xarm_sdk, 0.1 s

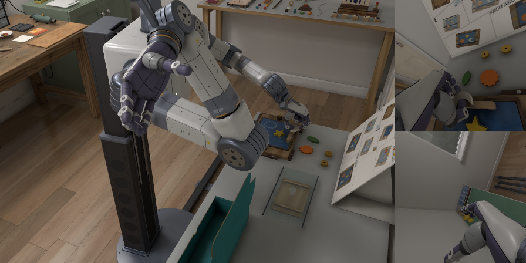R 301 -533 644, 66 -75 5, -62 -58 -53, 96, tips 15 -12 123, 21 106 124, 4 106 125, -13 107 122, -28 104 102. L 498 290 46, 1 0 -100, -94 -34 -1, 7, tips 18 -31 106, 18 -62 108, 6 -44 66, -10 -42 59, -21 -40 53. Base. Camera 524 -985 940, -27 76 -59, 95 31 -3
right.set_servo_cartesian([300.9, -533.4, 644.3, -84.7, -57.9, -143.1])
right.set_gripper_position(850)
right.move_thumb(15.0, -12.0, 123.1)
right.move_index(21.1, 105.6, 124.2)
right.move_middle(3.9, 106.3, 125.3)
right.move_ring(-12.5, 106.7, 121.6)
right.move_little(-28.1, 104.4, 102.2)
left.set_servo_cartesian([498.1, 289.8, 46.5, -179.7, -0.2, -70.0])
left.set_gripper_position(59)
left.move_thumb(18.1, -30.9, 106.3)
left.move_index(18.3, -61.6, 107.9)
left.move_middle(6.3, -43.6, 66.4)
left.move_ring(-9.6, -41.6, 59.4)
left.move_little(-21.5, -40.4, 53.5)
base.move(0.0, 0.0, 0.0)

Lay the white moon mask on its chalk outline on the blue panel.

left.set_servo_cartesian([468.5, 278.2, 46.6, -179.7, 0.1, -52.5])
left.set_gripper_position(35)
left.move_thumb(17.6, -32.7, 104.9)
left.move_index(18.9, -57.9, 106.4)
left.move_middle(6.3, -43.5, 66.9)
left.move_ring(-9.8, -41.0, 60.0)
left.move_little(-21.3, -40.4, 53.4)
base.move(-0.1, -0.2, 0.0)
